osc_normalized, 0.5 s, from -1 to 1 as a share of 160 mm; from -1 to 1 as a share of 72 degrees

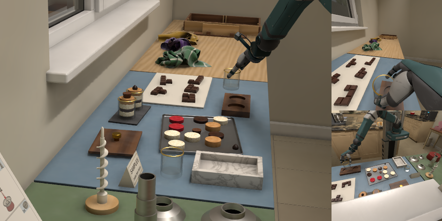R 284 -718 913, 55 -24 -80, -41 -91 0, 38, tips 15 10 125, 15 82 126, 6 45 63. Camera 643 1232 1439, -6 -94 -33, -100 5 4

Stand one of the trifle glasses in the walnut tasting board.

[-0.180, -0.189, -0.238, 0.001, 0.000, -0.037, 0.52, 0.000, 0.000, 0.000, 0.000, 0.000, 0.000, 0.000, 0.000, 0.000]
